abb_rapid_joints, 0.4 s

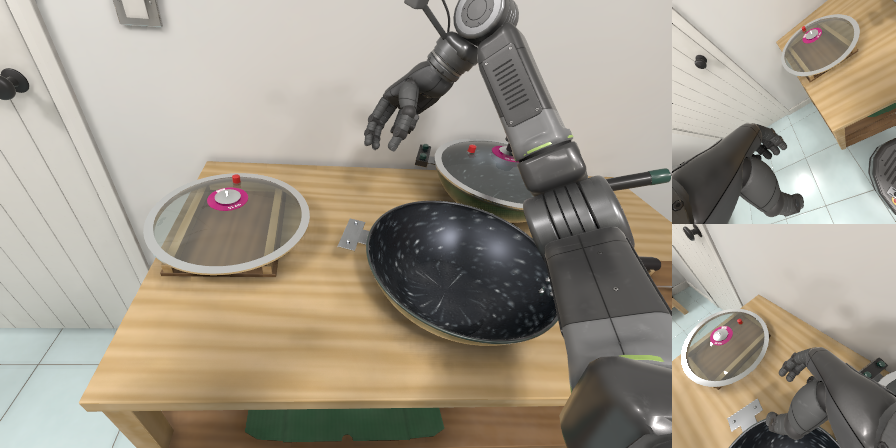R joints 87 53 -34 66 82 -107 32, 546 -392 213, -27 53 -80, 92 -11 -38, 53, tips 15 13 124, 23 81 125, 6 81 125, -10 40 66, -21 39 59. L joints 96 55 -52 114 90 -107 36, 422 238 202, -25 9 -96, -91 33 26, 67, tips 15 -6 124, 21 -88 126, 4 -87 125, -12 -88 122, -27 -87 110. Torso joints 206. Base. Head -30 33. Camera 137 -46 461, 65 -42 -64, -50 -87 7
T_ROB_R: MoveAbsJ [87.4,52.5,-33.7,66.4,81.5,-106.9,32.1], vmax, fine, tool0;
T_ROB_R: g_MoveTo 53.4;
T_ROB_R: Set_thumb [15.2,12.6,124.3];
T_ROB_R: Set_index [23.5,81.1,125.5];
T_ROB_R: Set_middle [6.2,80.9,125.0];
T_ROB_R: Set_ring [-10.1,40.1,66.3];
T_ROB_R: Set_little [-21.3,39.2,59.5];
T_ROB_L: MoveAbsJ [95.8,55.2,-51.8,113.6,90.4,-106.7,36.3], vmax, fine, tool0;
T_ROB_L: g_MoveTo 66.7;
T_ROB_L: Set_thumb [14.5,-5.9,124.4];
T_ROB_L: Set_index [21.2,-87.8,125.6];
T_ROB_L: Set_middle [4.1,-87.3,125.2];
T_ROB_L: Set_ring [-12.1,-87.5,122.0];
T_ROB_L: Set_little [-27.0,-86.9,109.8];
Set_torso [205.6];
Set_base [0.0,0.0,0.0];
Set_head [-30.0,33.1];

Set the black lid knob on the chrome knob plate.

T_ROB_R: MoveAbsJ [82.2,70.4,-33.8,72.2,94.8,-106.0,36.1], vmax, fine, tool0;
T_ROB_R: g_MoveTo 54.1;
T_ROB_R: Set_thumb [15.3,12.0,124.3];
T_ROB_R: Set_index [23.4,81.4,125.5];
T_ROB_R: Set_middle [6.1,80.7,125.4];
T_ROB_R: Set_ring [-10.2,40.8,66.0];
T_ROB_R: Set_little [-20.6,38.8,59.4];
T_ROB_L: MoveAbsJ [95.6,55.1,-51.9,113.5,90.2,-106.6,36.2], vmax, fine, tool0;
T_ROB_L: g_MoveTo 66.6;
T_ROB_L: Set_thumb [14.7,-6.4,124.4];
T_ROB_L: Set_index [21.1,-88.4,125.5];
T_ROB_L: Set_middle [4.2,-87.8,125.2];
T_ROB_L: Set_little [-27.6,-90.2,108.3];
Set_torso [206.6];
Set_base [-0.1,-0.1,0.0];
